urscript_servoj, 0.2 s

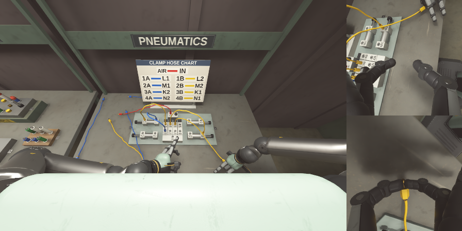R joints 61 71 -121 115 -35 -26 -9, 260 -345 26, -2 7 -100, -65 76 6, 0, tips 0 -11 129, 23 98 133, 0 7 130, -23 100 132. L joints 33 49 -107 143 21 -53 87, 251 -23 214, 35 -63 -69, -93 -13 -35, 30, tips 0 25 145, 23 -102 129, 0 -23 146, -23 -74 148. Torso joints 925. Base. Head 0 57. Camera 124 -1 818, 54 0 -84, 0 -100 0
servoj([1.0641, 1.2339, -2.1120, 2.0054, -0.6116, -0.4596, -0.1602]) # right
rq_move(255) # right
set_thumb([0.000, -0.011, 0.129]) # right
set_index([0.023, 0.098, 0.133]) # right
set_middle([0.000, 0.007, 0.130]) # right
set_ring([-0.023, 0.100, 0.132]) # right
servoj([0.5768, 0.8530, -1.8667, 2.4885, 0.3604, -0.9232, 1.5250]) # left
rq_move(195) # left
set_thumb([0.000, 0.025, 0.145]) # left
set_index([0.023, -0.102, 0.129]) # left
set_middle([0.000, -0.023, 0.146]) # left
set_ring([-0.023, -0.074, 0.148]) # left
set_torso([0.925])
set_base([0.000, 0.000, 0.0000])
set_head([-0.0003, 0.9988])

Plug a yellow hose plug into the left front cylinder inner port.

servoj([1.0654, 1.2861, -2.1070, 2.1048, -0.5237, -0.5077, -0.3104]) # right
rq_move(254) # right
set_thumb([0.000, -0.006, 0.126]) # right
set_index([0.023, 0.099, 0.132]) # right
set_middle([0.000, 0.001, 0.127]) # right
set_ring([-0.023, 0.098, 0.134]) # right
servoj([0.5772, 0.8532, -1.8666, 2.4887, 0.3594, -0.9234, 1.5262]) # left
rq_move(194) # left
set_index([0.023, -0.102, 0.128]) # left
set_middle([0.000, -0.023, 0.147]) # left
set_ring([-0.023, -0.067, 0.150]) # left
set_base([0.000, 0.000, 0.0003])
